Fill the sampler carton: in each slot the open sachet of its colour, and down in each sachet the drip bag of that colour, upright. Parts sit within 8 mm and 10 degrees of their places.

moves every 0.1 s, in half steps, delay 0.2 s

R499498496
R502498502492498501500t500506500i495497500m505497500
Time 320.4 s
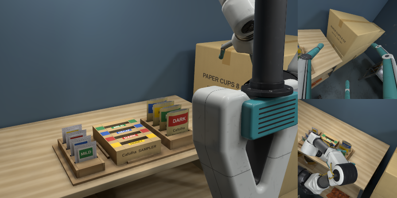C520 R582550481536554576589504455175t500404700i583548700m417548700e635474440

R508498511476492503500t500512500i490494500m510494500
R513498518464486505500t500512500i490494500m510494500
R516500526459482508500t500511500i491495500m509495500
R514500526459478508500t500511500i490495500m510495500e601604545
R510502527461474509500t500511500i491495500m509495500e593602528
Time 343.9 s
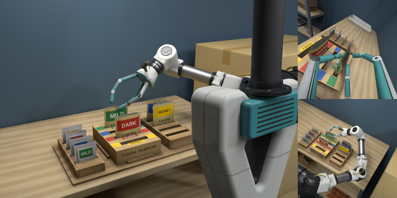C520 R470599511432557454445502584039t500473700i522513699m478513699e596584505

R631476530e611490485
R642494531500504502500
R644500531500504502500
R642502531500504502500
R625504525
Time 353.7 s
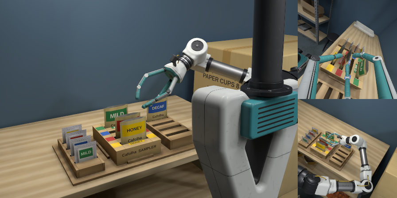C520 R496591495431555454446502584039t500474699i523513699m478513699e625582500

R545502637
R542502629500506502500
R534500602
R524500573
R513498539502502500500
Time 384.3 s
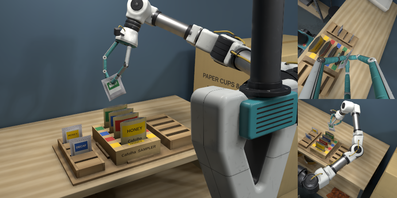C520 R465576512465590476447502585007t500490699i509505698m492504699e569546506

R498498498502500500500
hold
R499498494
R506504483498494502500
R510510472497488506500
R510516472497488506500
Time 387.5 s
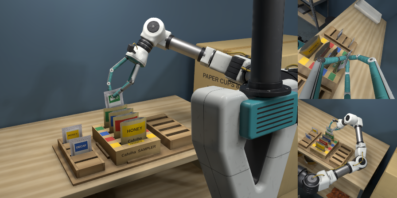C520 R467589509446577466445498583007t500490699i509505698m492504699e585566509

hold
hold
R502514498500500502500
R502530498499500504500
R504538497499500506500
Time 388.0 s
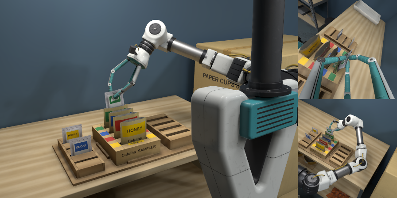C520 R467589509445576465445498583007t500490699i509505698m492504699e586567509

R504532499499500506500
R504520497
hold
hold
hold
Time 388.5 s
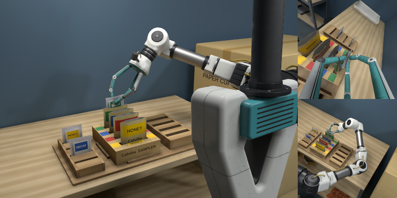C520 R468595509443574465445497583007t500490699i509505698m492504699e589571508

hold
R500496498
R497492496t500497500i503502500m497502500
R482480486t500492501i507504501m492505501
R460470473t500490501i509505501m490506501
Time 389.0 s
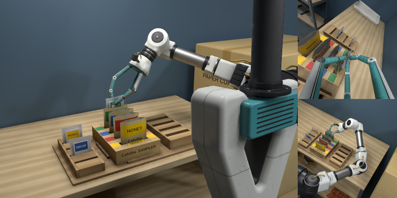C520 R468596509443574465445497583007t500490699i509505698m492505699e589572508

R427476455500502500500i507504501
R401490441498504498500
R384506431498506498500t500499500
R379516428498506498500e403494483
R379520430498506498500
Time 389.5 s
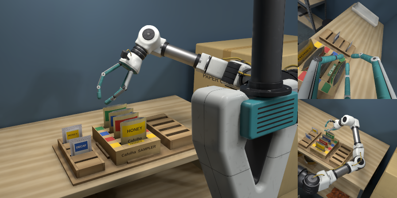C520 R457592502443574464445498584029t500479700i518511700m482511700e581570508

R386520433
R405516442498504500500
R430514457
R460506473
hold
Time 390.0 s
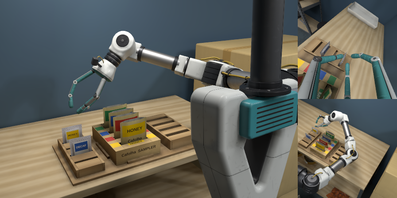C520 R434597490443574465448500585030t500479700i518511700m482511700e561569504

R493500493500502500500
hold
hold
hold
R500520498
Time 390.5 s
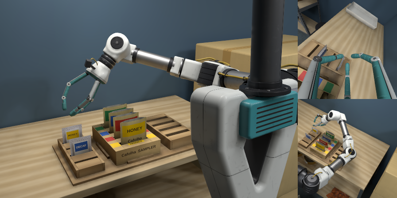C520 R430597488442574465449500586030t500479700i518511700m482511700e557569502

R500544498
R500572498
R500584498
R501584496
R499572496
R499548496
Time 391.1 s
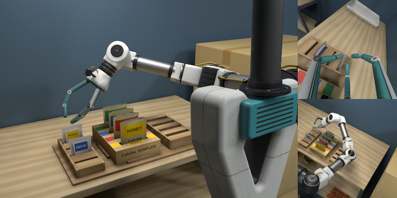C520 R430606488442574465449500586030t500479700i518511700m482511700e558574502

hold
R499508496
hold
hold
hold
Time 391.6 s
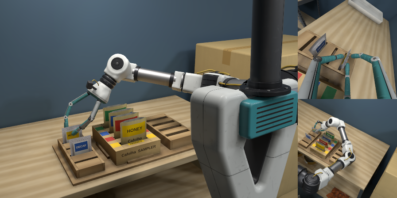C520 R430616488442574465449500586030t500479700i518511700m482511700e559579501

Rt500506500i495497500m505497500
Rt500511500i491495500
Rt500505500i495497500m505497500
Rt500505500i495497500m505497500
Rt500503499i497498499m504497499
hold
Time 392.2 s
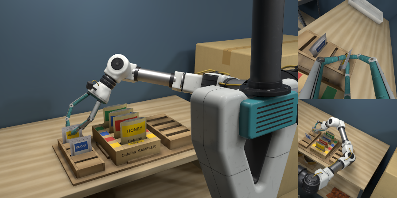C520 R430616488442574465449500586015t500487700i512507700m487508700e559579501

R500486498t500503499i497498499m503498499
R500468498
R500438498
R499408496
R499382496
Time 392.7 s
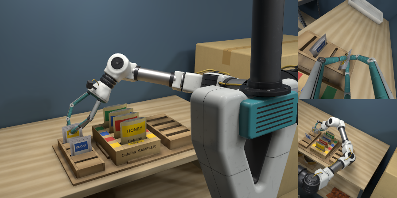C520 R431615488442574465449500586006t500491699i508504699m492505699e559578501

R501364496
R514358496
R533360493
R563376489503500495500
R597404485508498487500
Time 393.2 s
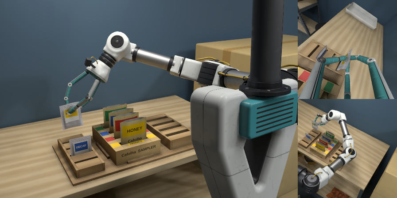C520 R431593488442574465449500586005t500491699i507504699m492505699e557567502

R620436479511498480500
R636466479511498478500
R642484478511498478500
R644496478511498478500
R640498477509498479500e595478513
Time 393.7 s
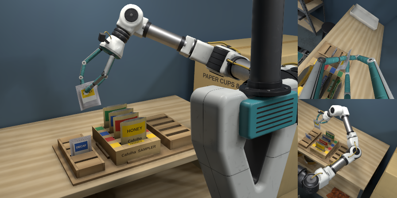C520 R449576486448580469449500586005t500491699i507504699m492505699e568555506

R630498478509498481500
R610498481508498483500
R585498484506498487500
R555500488
R529500492501498494500
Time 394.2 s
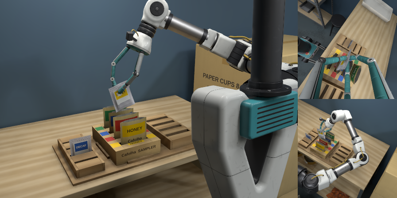C520 R477576482459588475448500585005t500491699i507504699m492505699e586551509

hold
hold
hold
R506504485495490511500
R513510474491482519500
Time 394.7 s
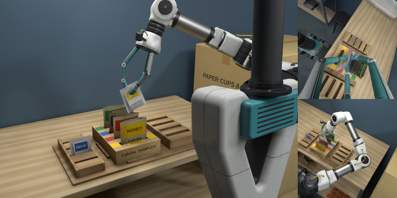C520 R485576481463590476447501585005t500491699i507504699m492505699e590550509

R515516474489482522500
R511520480492486517500
R504528485
R496534488
R488532487
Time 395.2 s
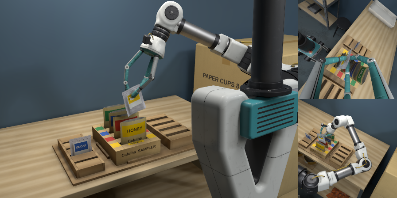C520 R486578478457584468440500580005t500491699i507504699m492505699e596557509

R480524487
R475514483498500500500
R475506483
R482502488
hold
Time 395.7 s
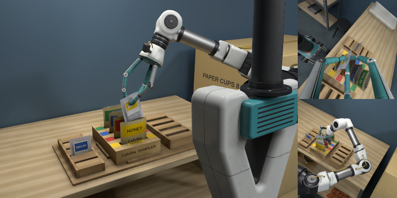C520 R484584476456583467439499579005t500491699i507504699m492505699e596561509

R495498495
hold
hold
R501498496500506502500
R506500497499510506500
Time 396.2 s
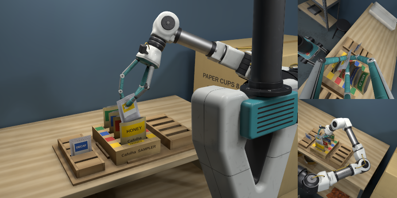C520 R482584475456583466439500579005t500491699i507504699m492505699e594561509

R510502501495510511500
R517506504490506517500
R519512507487504524500
R523518509485502526500
R525524509487500524500
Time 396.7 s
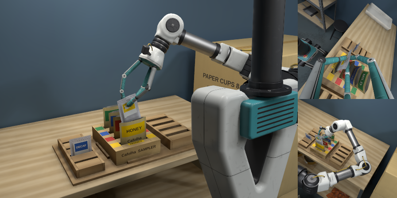C520 R483585475450580467443498582005t500491699i507504699m492505699e599564509

R523528505491500521500
R514522502
hold
Ri501500500
hold
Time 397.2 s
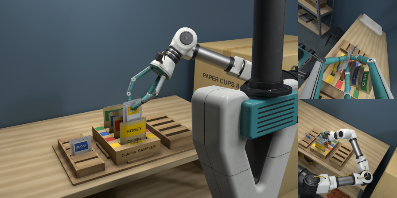C520 R486589476438569461444496583005t500491699i507504699m492505699e612574505

hold
R502514498500500502500i499500500
R504530497501500504500
R506538497501500506500
R506534497501500508500
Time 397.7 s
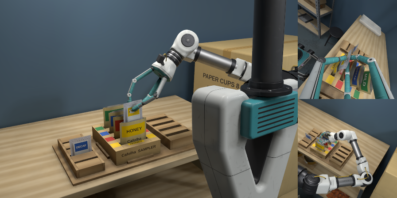C520 R487589477437568461444496583005t500491699i508505699m492505699e613575505

R504520497
hold
R499502496
Ri501500500
hold
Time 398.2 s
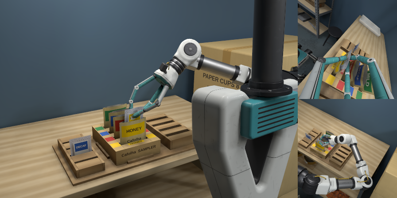C520 R487595477435565462444493583005t500491699i507505699m492505699e618579503

hold
R499496496t500499500i501500500m499501500
R495492495t500494500i505502500m495503500e502492502
R478478487t500490501i509505501m491505501
R453468478500500498500t500490501i509505501m491505501
R415474469499502494500m494503500
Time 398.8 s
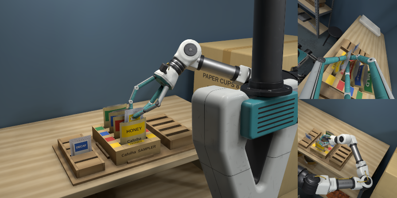C520 R487595476435565461444493583009t500489699i509505699m490506699e618579503

R382490466501506490500
R362506464502508486500
R354516464504508483500
R354518466504508483500
R360518467504508485500
